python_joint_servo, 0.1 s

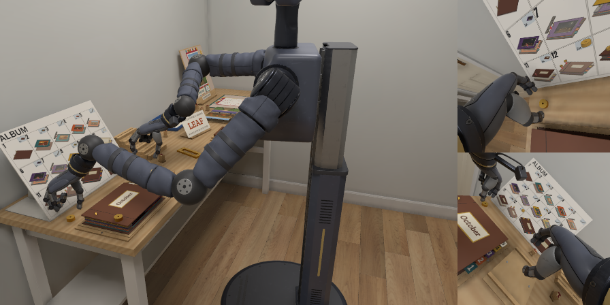R joints 87 16 -106 110 29 -79 100, 523 42 928, 24 4 -97, 96 15 24, 57, tips 15 11 124, 23 82 125, 6 83 125, -10 40 66, -21 39 60. L joints 39 23 -22 75 16 -73 27, 681 295 852, 0 0 -100, -97 -23 0, 48, tips 15 -15 124, 23 -78 125, 6 -78 125, -10 -40 66, -22 -39 59. Torso joints 700. Base. Camera 49 1151 1436, 14 -91 -40, -99 -15 -1
right.servo_j([1.511, 0.271, -1.855, 1.924, 0.499, -1.376, 1.746])
right.gripper.move(0.057)
right.move_thumb(0.015, 0.011, 0.124)
right.move_index(0.023, 0.082, 0.125)
right.move_middle(0.006, 0.083, 0.125)
right.move_ring(-0.010, 0.040, 0.066)
right.move_little(-0.021, 0.039, 0.060)
left.servo_j([0.688, 0.402, -0.377, 1.312, 0.278, -1.276, 0.471])
left.gripper.move(0.048)
left.move_thumb(0.015, -0.015, 0.124)
left.move_index(0.023, -0.078, 0.125)
left.move_middle(0.006, -0.078, 0.125)
left.move_ring(-0.010, -0.040, 0.066)
left.move_little(-0.022, -0.039, 0.059)
torso.move(0.700)
base.move(0.000, 0.000, 0.000)

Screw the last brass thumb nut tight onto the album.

right.servo_j([1.511, 0.272, -1.855, 1.923, 0.499, -1.374, 1.745])
right.gripper.move(0.056)
right.move_thumb(0.015, 0.012, 0.124)
right.move_index(0.023, 0.083, 0.125)
right.move_little(-0.021, 0.039, 0.059)
left.servo_j([0.693, 0.395, -0.379, 1.300, 0.263, -1.276, 0.487])
left.move_little(-0.021, -0.039, 0.059)
